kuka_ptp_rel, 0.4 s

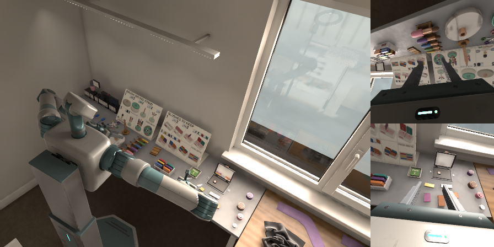R joints 44 92 -95 134 -14 -51 -76, 446 -497 184, 75 -12 -65, -14 -99 3, 70. L joints 74 57 -118 135 -4 -53 99, 529 189 185, 68 -35 -64, 35 93 -14, 60. Torso joints 825. Base. Camera -531 -797 1560, 69 30 -65, 47 -88 9

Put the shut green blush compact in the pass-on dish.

R: PTP_REL {A1 -0.05, A2 0.22, A3 0.02, A4 0.09, A5 -0.11, A6 0.12, A7 0.09}
L: PTP_REL {A1 -0.03, A2 0.03, A3 0.00, A4 0.08, A5 -0.07, A6 -0.07, A7 0.00}
